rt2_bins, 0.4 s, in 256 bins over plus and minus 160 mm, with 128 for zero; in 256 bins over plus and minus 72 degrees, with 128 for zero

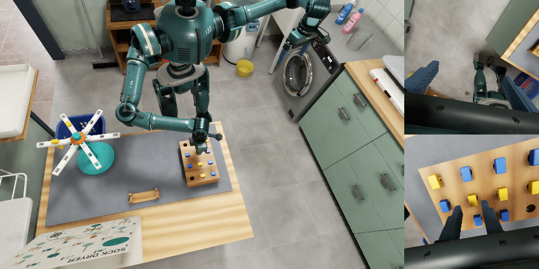R 482 -166 121, 0 0 -100, 96 -29 0, 34. L 414 301 463, 0 0 -100, 0 -100 0, 110. Base. Camera 847 -429 1070, -39 29 -87, 49 87 7

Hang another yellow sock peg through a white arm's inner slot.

0 128 127 123 128 128 128 177 128 128 128 128 128 128 0 128 128 128
